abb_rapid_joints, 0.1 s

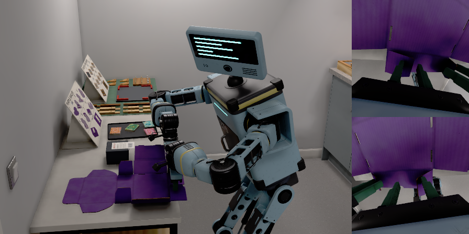R joints 98 27 -87 120 76 -80 98, 374 -23 72, 4 22 -97, -8 -97 -22, 56. L joints 99 44 -92 121 84 -68 66, 387 105 50, -5 -32 -95, -16 -93 32, 34. Torso joints 455. Base. Camera 761 1591 969, -23 -90 -37, -97 25 -1
T_ROB_R: MoveAbsJ [97.9,27.1,-87.4,120.3,75.8,-80.3,97.8], vmax, fine, tool0;
T_ROB_R: g_MoveTo 55.7;
T_ROB_L: MoveAbsJ [98.6,44.3,-91.9,120.9,84.5,-68.2,65.9], vmax, fine, tool0;
T_ROB_L: g_MoveTo 34.1;
Set_torso [454.8];
Set_base [0.0,0.0,0.0];

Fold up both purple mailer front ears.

T_ROB_R: MoveAbsJ [101.6,23.5,-87.6,113.7,82.0,-84.8,80.0], vmax, fine, tool0;
T_ROB_R: g_MoveTo 88.5;
T_ROB_L: MoveAbsJ [101.2,46.1,-92.5,125.4,80.2,-71.9,70.1], vmax, fine, tool0;
Set_base [0.0,0.2,0.0];
